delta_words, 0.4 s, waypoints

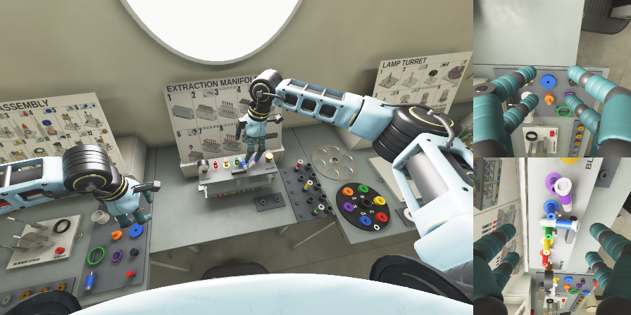R 36 483 381, -17 98 -7, 31 -1 -95, 78, tips 18 -46 131, 19 48 131, -19 48 131, -19 -48 131. L -265 498 168, 0 100 0, 21 0 -98, 32, tips 19 24 131, 19 -24 131, -19 -24 131, -19 23 131. Base. Head -5 55. Camera 718, 0 82 57, 100 0 0

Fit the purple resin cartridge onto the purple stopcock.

R right 23 down 1 away 3 tipnear 2 ccw 10 tipleft 13 close 36t500519500i500481500m500481500r500519500 L right 0 close 1t500500500i500500500m500500500r500500500 B500500500 E499500
